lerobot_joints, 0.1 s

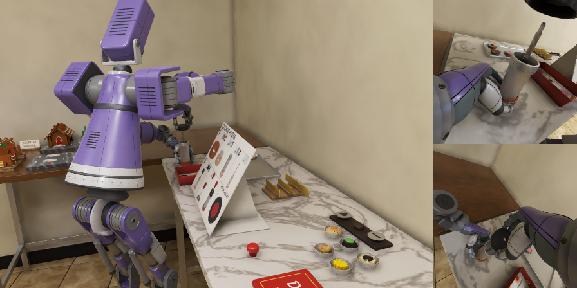R joints 109 20 -95 120 -125 100 -67, 431 0 197, 0 0 -100, 96 -27 0, 53, tips 15 13 124, 23 80 125, 6 81 126, -11 43 56. L joints 60 23 -54 61 107 -70 -28, 435 3 15, -63 -43 -65, -56 83 0, 30, tips 15 -18 124, 16 -83 125, 6 -43 68, -10 -40 60. Torso joints 491. Base. Camera -989 -925 559, 85 45 -26, 45 -89 -4
{"right_j1.pos": 109.2, "right_j2.pos": 20.5, "right_j3.pos": -95.4, "right_j4.pos": 119.6, "right_j5.pos": -124.8, "right_j6.pos": 100.4, "right_j7.pos": -66.7, "right_grip.pos": 55, "right_thumb_x.pos": 15.0, "right_thumb_y.pos": 12.6, "right_thumb_z.pos": 124.2, "right_index_x.pos": 23.3, "right_index_y.pos": 80.1, "right_index_z.pos": 125.1, "right_middle_x.pos": 5.9, "right_middle_y.pos": 80.6, "right_middle_z.pos": 125.5, "right_ring_x.pos": -10.6, "right_ring_y.pos": 42.7, "right_ring_z.pos": 56.2, "left_j1.pos": 59.8, "left_j2.pos": 22.9, "left_j3.pos": -54.1, "left_j4.pos": 61.3, "left_j5.pos": 107.2, "left_j6.pos": -69.7, "left_j7.pos": -27.9, "left_grip.pos": 31, "left_thumb_x.pos": 14.7, "left_thumb_y.pos": -18.3, "left_thumb_z.pos": 124.0, "left_index_x.pos": 16.4, "left_index_y.pos": -82.6, "left_index_z.pos": 124.6, "left_middle_x.pos": 6.2, "left_middle_y.pos": -43.3, "left_middle_z.pos": 67.6, "left_ring_x.pos": -9.9, "left_ring_y.pos": -40.3, "left_ring_z.pos": 59.8, "t1.pos": 491.5, "forward.pos": 0.0, "left.pos": 0.0, "turn_left.pos": 0.0}

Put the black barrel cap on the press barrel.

{"right_j1.pos": 107.7, "right_j2.pos": 20.1, "right_j3.pos": -97.0, "right_j4.pos": 119.7, "right_j5.pos": -126.9, "right_j6.pos": 99.8, "right_j7.pos": -65.5, "right_grip.pos": 40, "right_thumb_x.pos": 15.5, "right_thumb_y.pos": 28.6, "right_thumb_z.pos": 122.2, "right_index_x.pos": 22.1, "right_index_y.pos": 72.0, "right_index_z.pos": 124.2, "right_middle_x.pos": 6.3, "right_middle_y.pos": 72.5, "right_middle_z.pos": 124.2, "right_ring_x.pos": -10.5, "right_ring_y.pos": 42.5, "right_ring_z.pos": 56.2, "left_j1.pos": 59.8, "left_j2.pos": 22.9, "left_j3.pos": -54.1, "left_j4.pos": 61.3, "left_j5.pos": 107.2, "left_j6.pos": -69.7, "left_j7.pos": -27.9, "left_grip.pos": 17, "left_thumb_x.pos": 16.7, "left_thumb_y.pos": -35.3, "left_thumb_z.pos": 121.0, "left_index_x.pos": 17.4, "left_index_y.pos": -55.6, "left_index_z.pos": 120.6, "left_middle_x.pos": 6.2, "left_middle_y.pos": -43.3, "left_middle_z.pos": 65.5, "left_ring_x.pos": -9.9, "left_ring_y.pos": -41.3, "left_ring_z.pos": 56.8, "t1.pos": 491.5, "forward.pos": -0.2, "left.pos": -0.1, "turn_left.pos": 0.0}
